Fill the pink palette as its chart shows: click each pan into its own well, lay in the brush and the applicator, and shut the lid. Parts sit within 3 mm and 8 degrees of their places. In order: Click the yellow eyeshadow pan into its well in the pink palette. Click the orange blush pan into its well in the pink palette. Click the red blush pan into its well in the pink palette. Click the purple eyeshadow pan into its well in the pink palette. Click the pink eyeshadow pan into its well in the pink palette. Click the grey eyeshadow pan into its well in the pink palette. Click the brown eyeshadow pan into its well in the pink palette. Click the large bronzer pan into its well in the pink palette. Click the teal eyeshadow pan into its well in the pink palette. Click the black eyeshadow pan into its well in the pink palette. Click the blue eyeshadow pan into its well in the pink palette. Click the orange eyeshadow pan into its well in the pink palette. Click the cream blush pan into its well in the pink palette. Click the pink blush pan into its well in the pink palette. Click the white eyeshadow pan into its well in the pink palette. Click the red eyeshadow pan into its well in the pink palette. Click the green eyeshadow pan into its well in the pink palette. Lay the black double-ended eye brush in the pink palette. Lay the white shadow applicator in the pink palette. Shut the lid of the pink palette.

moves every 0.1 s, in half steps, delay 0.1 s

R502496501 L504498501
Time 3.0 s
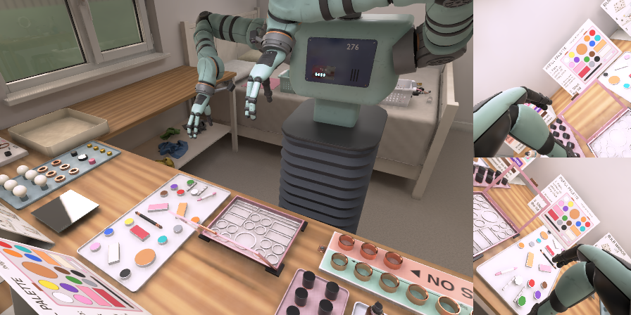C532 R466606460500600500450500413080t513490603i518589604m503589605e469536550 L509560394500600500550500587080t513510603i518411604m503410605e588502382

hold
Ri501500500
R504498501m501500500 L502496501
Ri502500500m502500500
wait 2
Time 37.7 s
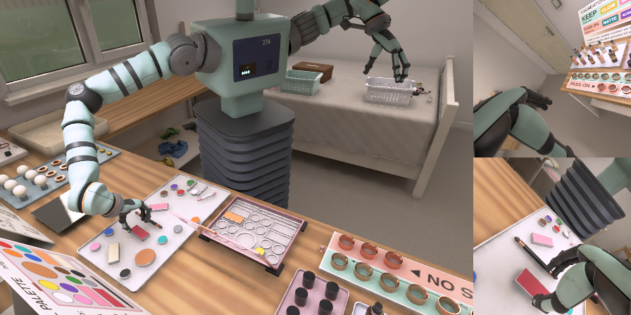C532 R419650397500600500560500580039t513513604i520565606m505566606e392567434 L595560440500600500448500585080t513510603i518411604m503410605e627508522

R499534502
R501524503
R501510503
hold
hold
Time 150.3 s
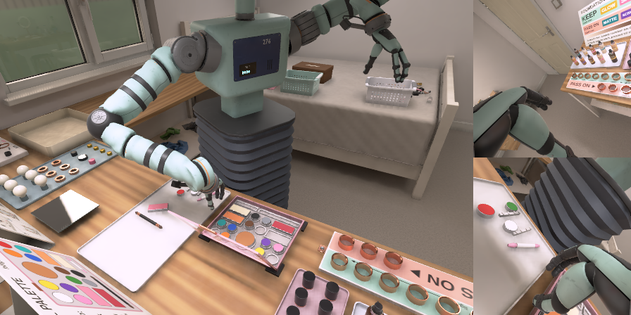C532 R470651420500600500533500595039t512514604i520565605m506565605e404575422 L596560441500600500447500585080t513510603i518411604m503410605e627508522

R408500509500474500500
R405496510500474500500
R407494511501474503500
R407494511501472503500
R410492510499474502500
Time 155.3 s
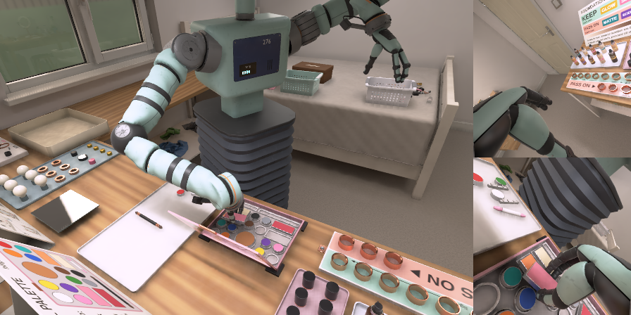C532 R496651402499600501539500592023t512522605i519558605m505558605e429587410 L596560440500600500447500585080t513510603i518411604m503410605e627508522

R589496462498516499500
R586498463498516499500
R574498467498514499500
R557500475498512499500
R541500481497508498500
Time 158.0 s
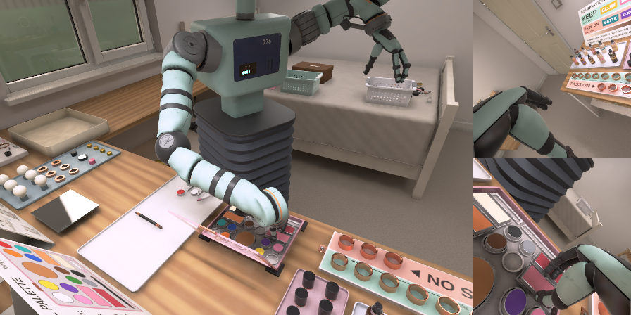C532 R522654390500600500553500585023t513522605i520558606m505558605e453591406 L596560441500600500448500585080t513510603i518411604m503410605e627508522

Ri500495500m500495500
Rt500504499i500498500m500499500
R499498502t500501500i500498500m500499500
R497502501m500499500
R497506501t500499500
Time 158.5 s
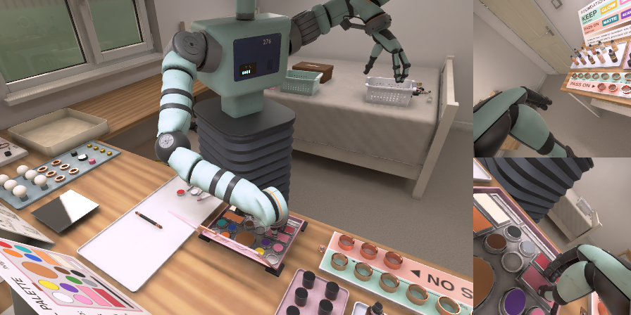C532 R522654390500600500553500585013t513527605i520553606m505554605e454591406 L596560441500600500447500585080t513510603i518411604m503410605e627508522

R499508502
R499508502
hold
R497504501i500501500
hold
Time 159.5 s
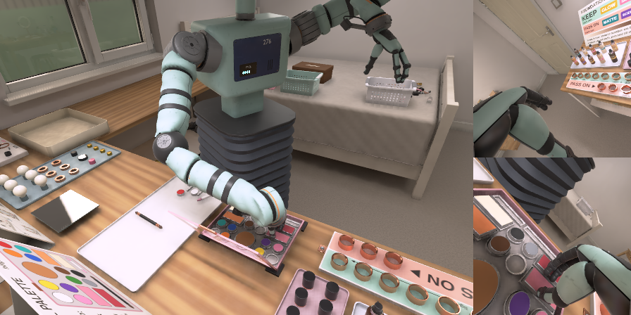C532 R519653392500600500553500585028t513520605i521561605m505560605e447591407 L596560440500600500448500585080t513510603i518411604m503410605e627508522

R437480550500496500500
R426496559502494501500
R421504563
R421508563502496501500e420502539
R420508565502494501500
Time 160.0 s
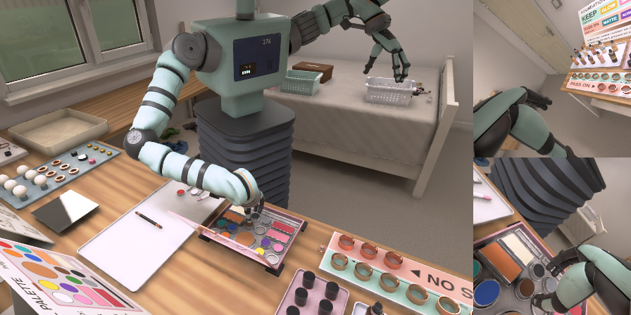C532 R501650406500600499550501586039t513514604i520566605m505565605e425590414 L596560441500600500448500585080t513510603i518411604m503410605e627508522

R420504565503494499500
R418498564503496499500
R418496564502496501500
R421496563500494500500
R421496563500494500500
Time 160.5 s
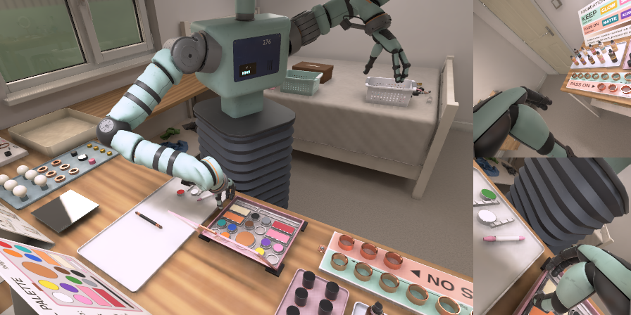C532 R479651424500600499546501589039t513514604i520566605m505565605e404583426 L596560441500600500448500585080t513510603i518411604m503410605e627508522

R421494563502496501500
R424494562502496501500
R435494553502496501500
R447496542502496501500
R460496532e479472522
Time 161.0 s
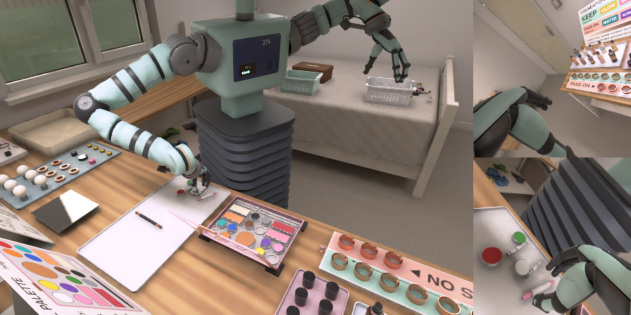C532 R459650440500600499543500590039t513514604i520566605m505565605e391570436 L596560441500600500448500585080t513510603i518411604m503410605e627508522

R473496523e485484519
R487498513
hold
hold
hold
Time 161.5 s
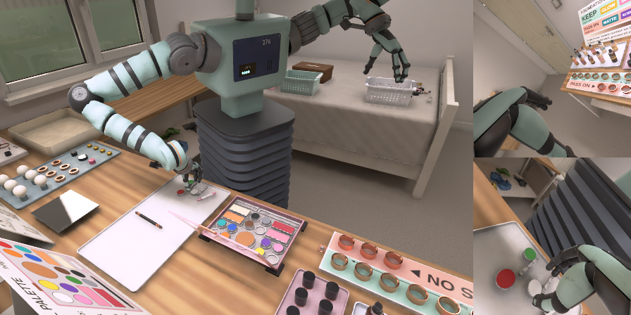C532 R454650444500600500542500591039t513514604i520566605m505565605e389567439 L596560440500600500448500585080t513510603i518411604m503410605e627508522

R502516501500498500500
R502536501
R502534501
R499524502
R499512502
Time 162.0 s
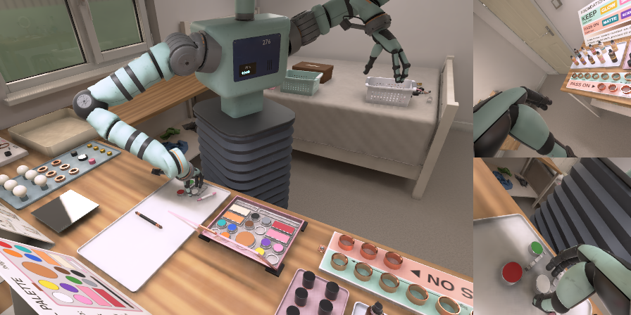C532 R454657443500600500541500591039t513514604i520566605m505565605e391573440 L596560440500600500448500585080t513510603i518411604m503410605e627508522

hold
hold
Rt500504500i500497500m500497500
Rt500509500i500492500m500492500
Rt500512500i500488500m500488500
Rt500502500i500498500m500499500
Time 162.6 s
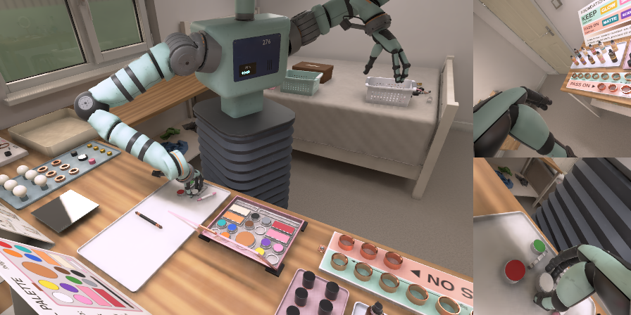C532 R455658443500600500541500591025t513521605i520559605m505559605e391574440 L596560440500600500447500585080t513510603i518411604m503410605e627508522

Rt500505499i499498500m500498500
Rt501510497i499497499m500497498
Rt501513497i499494499m500494498
hold
Ri499493498m500494498
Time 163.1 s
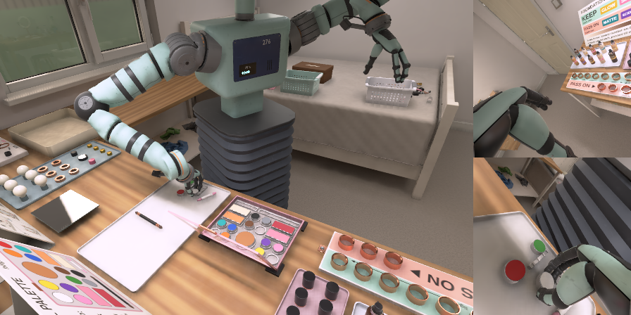C532 R455658443500600500541500591022t513524604i520558605m506558605e391574440 L596560440500600500448500585080t513510603i518411604m503410605e627508522

hold
hold
R504486498500502500500
R510474492500504500500
R519464481500510500500
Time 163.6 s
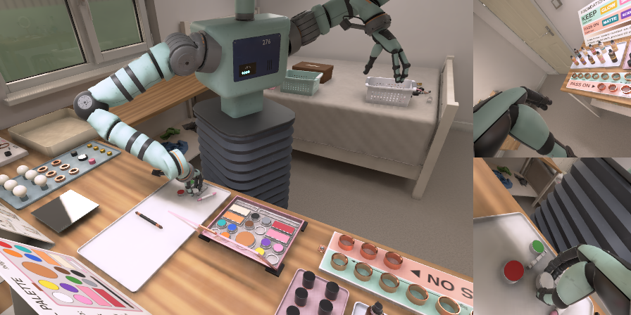C532 R455655443500600500543500590021t513523604i520557605m506557605e391572439 L596560440500600500448500585080t513510603i518411604m503410605e627508522

R529458466500516500500
R544470450500524500500
R559486436500532500500
R564498427500536500500
R565506425498536499500
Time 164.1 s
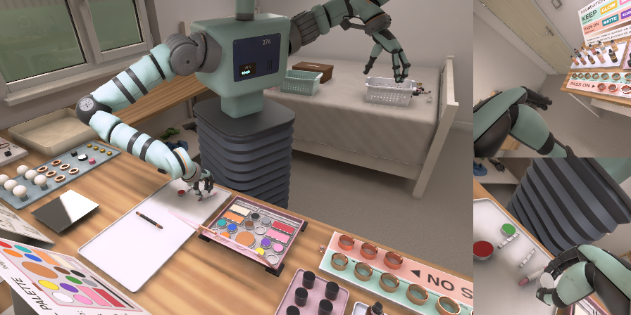C532 R468650427499600501564500577021t513523604i520557605m506557605e396578434 L596560440500600500447500585080t513510603i518411604m503410605e627508522

R566506424498536499500
R567502427498536499500
R567498427498536499500
R565498425497536501500
R565498425497538501500
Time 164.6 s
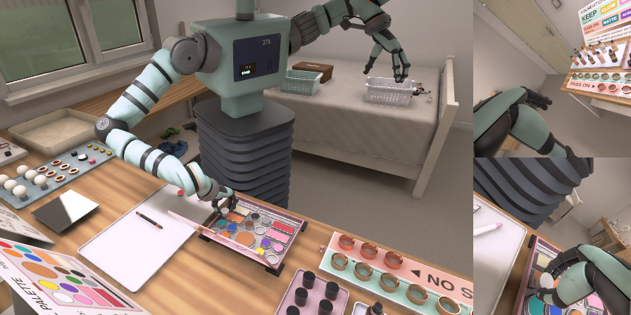C532 R486651406499600501586500551021t513523604i520557605m506557605e409589427 L596560440500600500447500585080t513510603i518411604m503410605e627508522

R567498427498538499500
R567496427498536499500
R564496427496536499500
R564496427496536499500
R563496429497536501500
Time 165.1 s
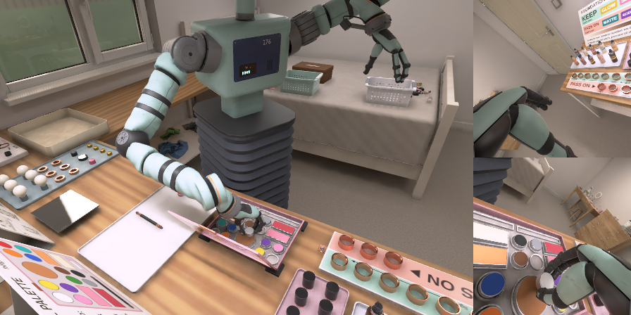C532 R505651385500600501598500519021t513523604i520557605m506557605e425596420 L596560440500600500447500585080t513510603i518411604m503410605e627508522

R555498438497532501500
R544500450497524501500
R530500465497518501500i500495499m499495499
R518500476498512499500
R509498487497506498500
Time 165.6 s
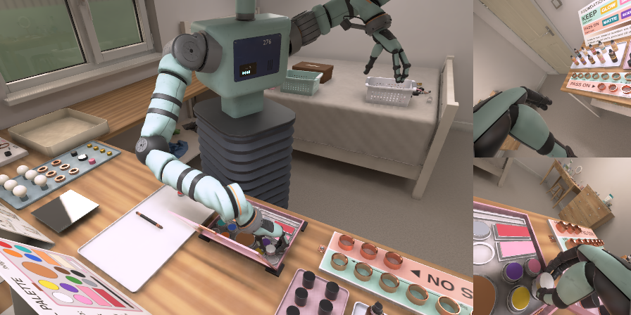C532 R515651372500600501600500498021t513523604i520558605m505557605e437598416 L596560440500600500447500585080t513510603i518411604m503410605e627508522

hold
hold
R496506502
R496514502
R497514501
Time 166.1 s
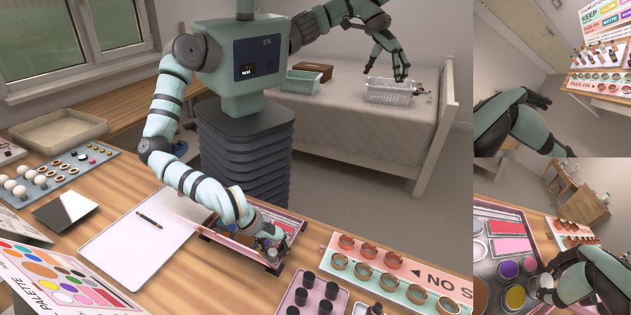C532 R515653371500600500600500497021t513523604i521557605m505557605e438599416 L596560441500600500447500585080t513510603i518411604m503410605e627508522

R499512502t500508498i499496499m500496499
Rt500503500i500499500m500499500
Rt500499500i500501500m500501500
Rt500499500i500501500m500501500
Rt500498500i500502500m500502500
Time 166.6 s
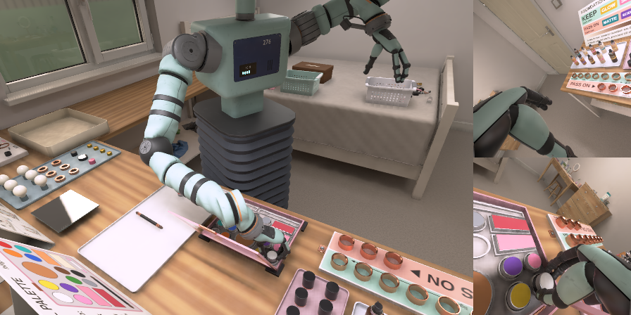C532 R515655371500600500600500497025t512521605i521559605m505558605e438599417 L596560441500600500448500585080t513510603i518411604m503410605e627508522

Ri500502500m500502500
Rm500502500
Ri500500499m500502500
Ri500499500m500502500
R499492502e505502503
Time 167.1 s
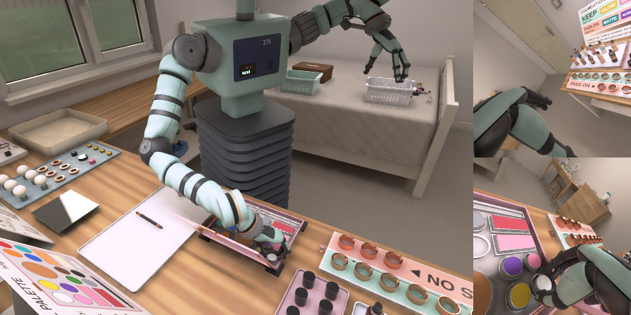C532 R515655371500600500600500497027t512520605i521560605m505560605e438599417 L596560441500600500447500585080t513510603i518411604m503410605e627508522

R499488502t500504500i499499501m500498500
Rt500506500i499496500m500495500
R499496502499500502500i499495500
Ri500495500m500495500
Ri500495500m500495500
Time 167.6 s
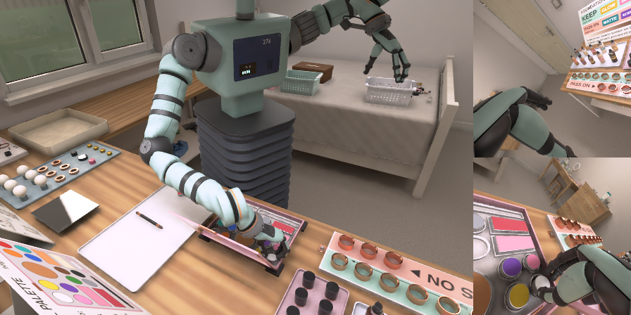C532 R515654371499600500600501497017t512526605i520555605m505556605e438599417 L596560441500600500447500585080t513510603i518411604m503410605e627508522

Rt501504499i500499500m500498500
Rt500501500i500498500m500498500
R501502503
R502506504
R501508503t500499500
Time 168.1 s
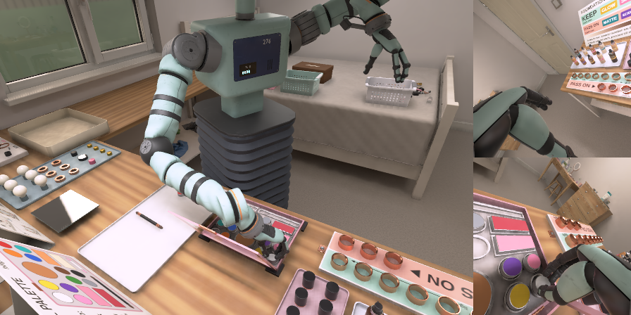C532 R516655371499600500600501497013t513527605i520552605m505553605e439600417 L596560441500600500447500585080t513510603i518411604m503410605e627508522

R499508502
hold
Rm501500501
hold
hold
R489490510500502500500t500494500i500507500m500507501
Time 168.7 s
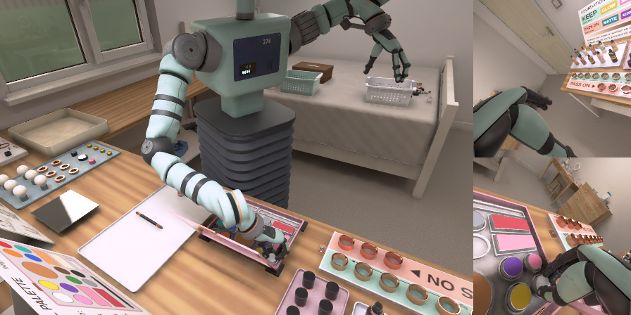C532 R516656371500600499600500497013t513526604i520552605m506551605e439600417 L596560441500600500447500585080t513510603i518411604m503410605e627508522

R480478520t500486500i500514500m500515501
R467468533500502500500t500487500i500514500m500515500
R453470546500504500500i500508500m500508500
R439482561502506501500t500497500
R428496570503508499500
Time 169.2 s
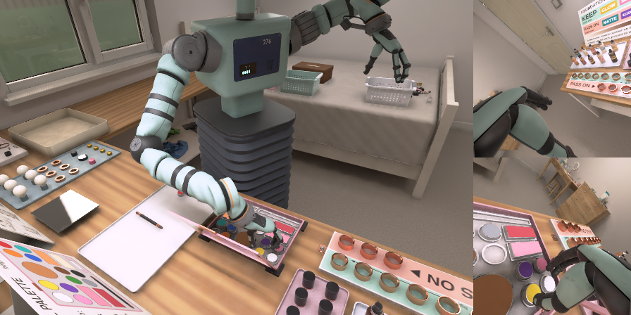C532 R507650379500600499600500494039t513514605i520566605m506566606e424599424 L596560440500600500448500585080t513510603i518411604m503410605e627508522

R423504574501508498500
R422508576500508500500
R422504576502508501500
R422500576502508501500
R422500576502508501500
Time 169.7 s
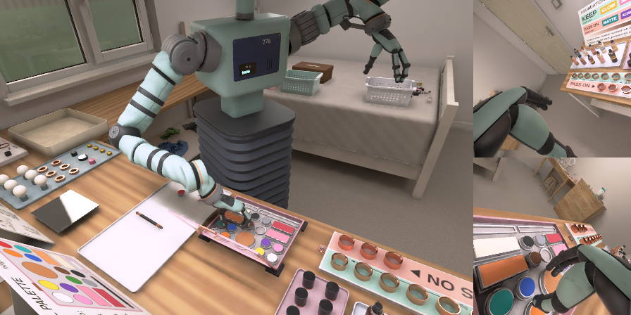C532 R487651400500600499599500486039t512513605i520566605m506565606e403596446 L596560441500600500448500585080t513510603i518411604m503410605e627508522

R423500574500506500500
R423498574500506500500
R422498576500508500500
R422496576502508501500e454442589
R422496576502508501500e460434586
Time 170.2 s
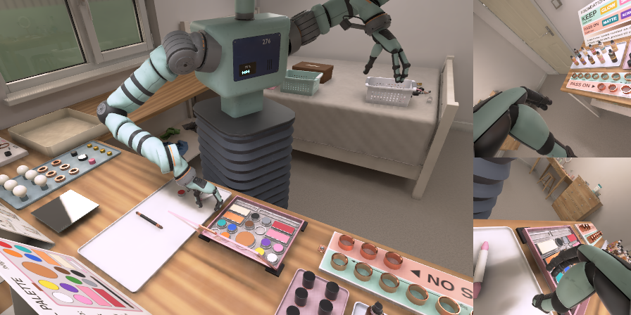C532 R466651420500600499598500479039t512513605i520566605m506565606e389584471 L596560440500600500448500585080t513510603i518411604m503410605e627508522

R422496576500508500500e468428586
R425494575500508500500
R434494565502506501500
R448496550500506500500
R462498537
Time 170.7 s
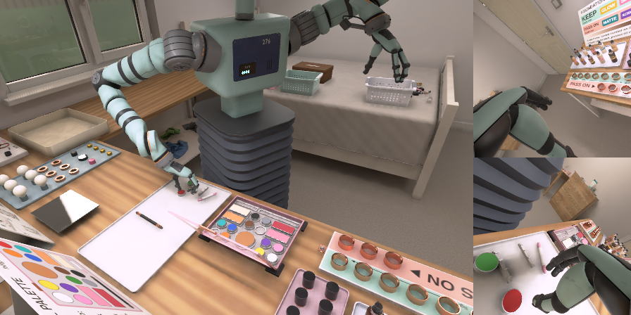C532 R447650439500600500596500472039t512513605i520566605m506565606e384566491 L595559441500600500447500585080t513510603i518411604m503410605e627508522

R472498525501502503500
R485498512
hold
hold
hold
hold
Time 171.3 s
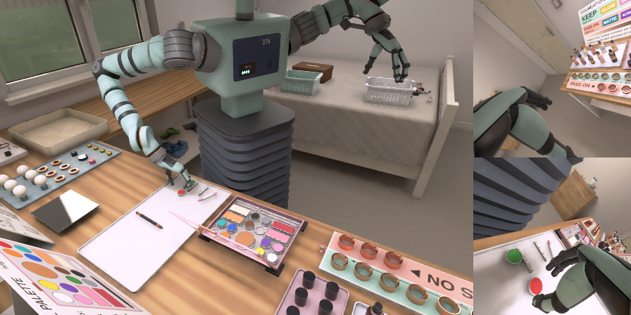C532 R442650444499600500596501471039t512513605i520566605m506565606e383562494 L596560441500600500448500585080t513510603i518411604m503410605e627508522

hold
R502498501
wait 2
R504518498499500497500
R507536497e505530484
R504534498
R501524498
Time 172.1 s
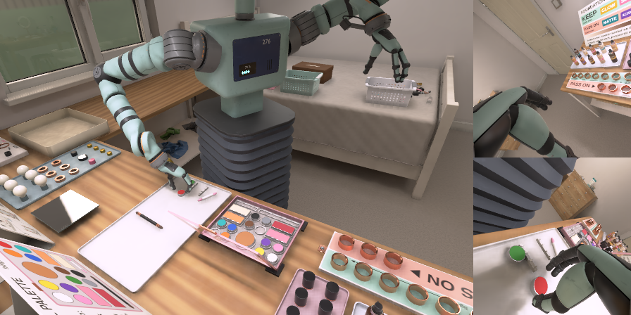C532 R443656443500600500596499471039t512513605i520566605m506565606e384567492 L596560441500600500448500585080t513510603i518411604m503410605e627508522

R500512500
hold
hold
Rt500504500i500497500m500496500
Rt500510500i500491500m500491500
Rt500512500i500488500m500488500
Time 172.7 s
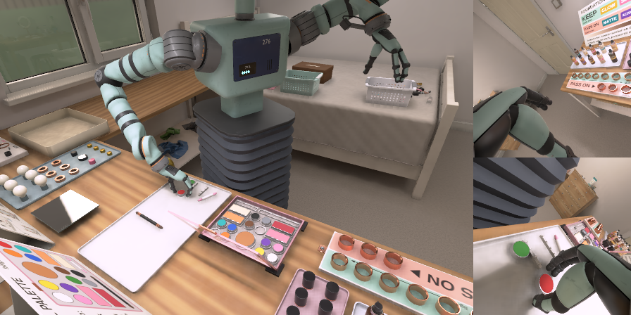C532 R443658443500600500596500471036t513515605i520564606m506564606e385568492 L596560441500600500447500585080t513510603i518411604m503410605e627508522

Rt500504499i500498499m500498499
Rt501507498i500497499m500497498
Rt501511497i499496499m499496498
Rt501512497i499494499m499494498
hold
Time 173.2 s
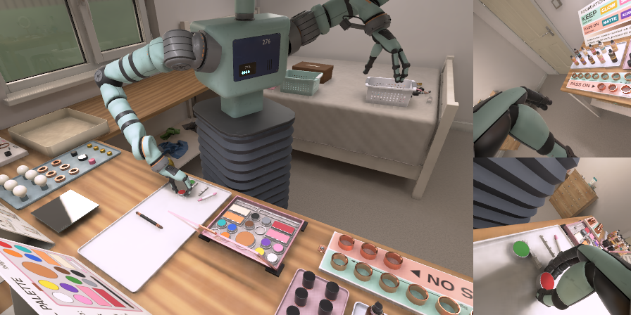C532 R443658443500600500596500471022t513523604i520558605m505558605e385568492 L596560441500600500448500585080t513510603i518411604m503410605e627508522

Ri499494498m500494498
hold
hold
R501488498
R506476494500498500500
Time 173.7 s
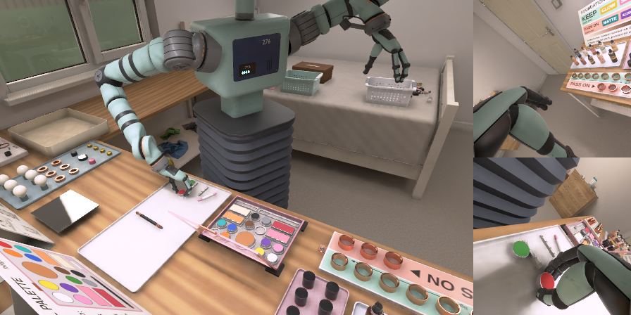C532 R443658443500600500596500471021t513523604i520557605m505557605e384568492 L596560441500600500448500585080t513510603i518411604m503410605e627508522

R513462484500496500500
R520456473500492500500
R535468454500486500500
R549484432500484500500
R555500423500482500500
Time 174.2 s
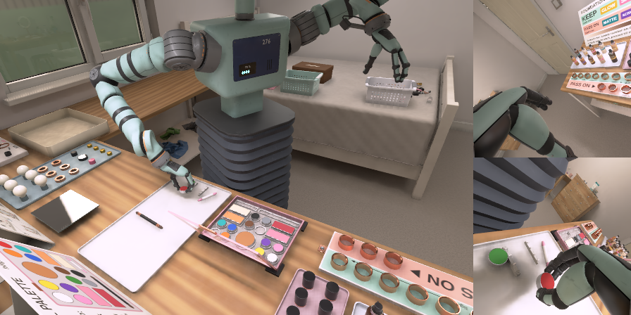C532 R449649435500600500598500479021t513523604i520557605m505557605e383570480 L596559441500600500447500585080t513510603i518411604m503410605e627508522

R557508420500482500500e518548395
R556506422500482500500e525542395
R557500423500482500500e534538400
R557496423498482499500e541532405
R556494424498482499500t500511497e543528411
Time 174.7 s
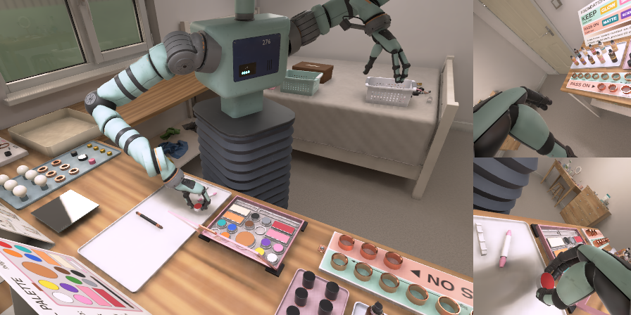C532 R464651412500600500600500496021t513523604i520557605m505557605e391582452 L596560440500600500447500585080t513510603i518411604m503410605e627508522

R547494435500484500500
R538496449500488500500
R527498465498492499500
R517498478498494499500
R509496489
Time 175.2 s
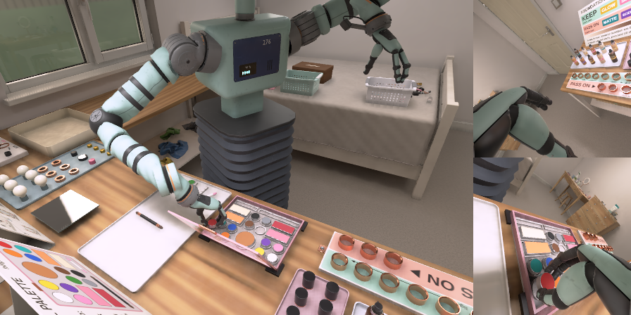C532 R475652397500600500600500508021t512523604i520557605m505557605e400586437 L596560440500600500448500585080t513510603i518411604m503410605e627508522

hold
hold
R499498502
R499500502
R498508503
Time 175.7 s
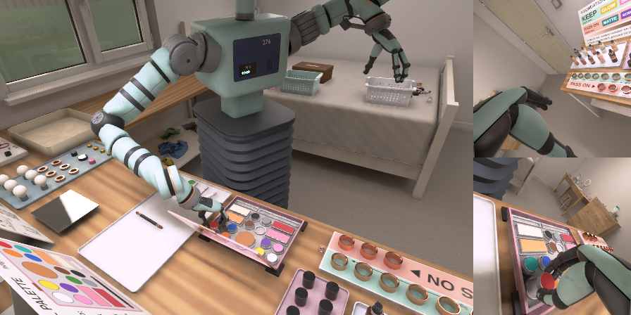C532 R476652396500600500600500509021t512523604i520557605m505557605e400587437 L596560440500600500447500585080t513510603i518411604m503410605e627508522

R498516506
R499516504
R499512502t500508498i500496499m500496499
Rt500503500i500499500m500499500
Rt500499500i500501500m500501500
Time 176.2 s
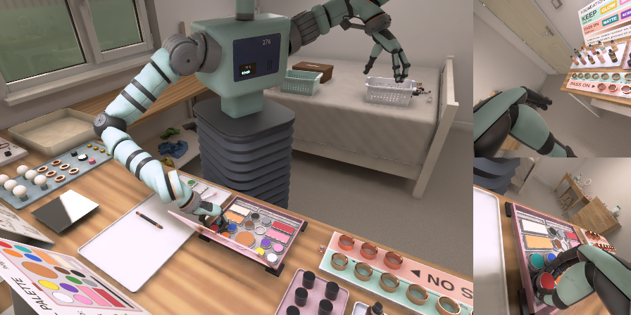C532 R475656396500600500600500509022t512523604i520557605m505557605e401589437 L596560440500600500448500585080t513510603i518411604m503410605e627508522

Rt500499500i500501500m500501500
Rt500499500i500502500m500502500
hold
hold
R499492502t500499500
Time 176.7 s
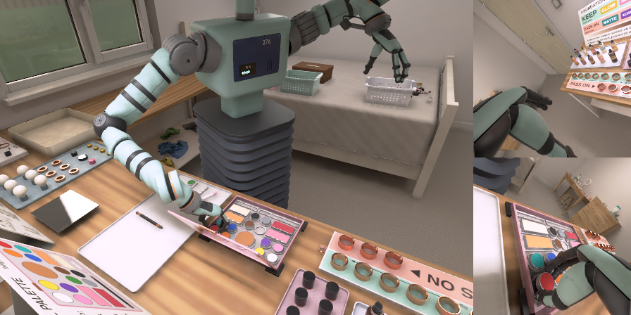C532 R475656397500600500600500509026t512521604i520560605m505559605e401589437 L596560440500600500448500585080t513510603i518411604m503410605e627508522

R501486503t501503500i500498500m500497500
R501488503t501505500i500496500m500495500
hold
R500496500t500504500i500496500m500495500
Ri500496500
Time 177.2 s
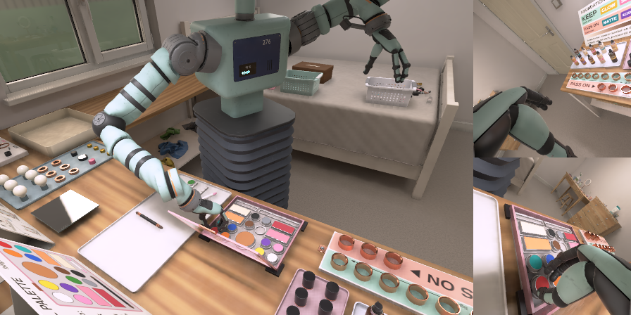C532 R475654397500600500600500509017t513525604i520556605m505555605e401588437 L596560440500600500447500585080t513510603i518411604m503410605e627508522

Ri500496500
Rt500503499i500499500m500498499
Rt500501500i500499500m500499500
Rt500503500m500499500
R501502503t500506498i499497499m500497499
R501506503t500499500i500499500m500501500
R502508501m500501500
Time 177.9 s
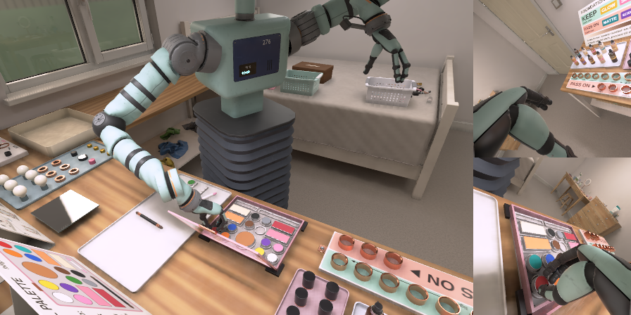C532 R475655396500600500600500509008t513530604i520552605m505550605e401588437 L596560440500600500448500585080t513510603i518411604m503410605e627508522

R500508500
R499506502t499496501i500501501
Ri500502501
Rt499495502
hold
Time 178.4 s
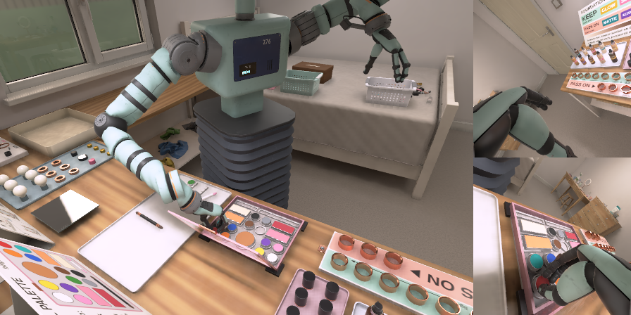C532 R476655396500600500600500509010t514529604i520552605m505552605e401589437 L596560441500600500448500585080t513510603i518411604m503410605e627508522

R496504502t499491501i501507501m500504500
R493492510500496500500t498484501i500510500m500509500
R490478520500492500500t498476500i500512500m500513500
R483464534500486500500t500486500
R476464551500478500500t501496500
R471482567500472500500t501503500
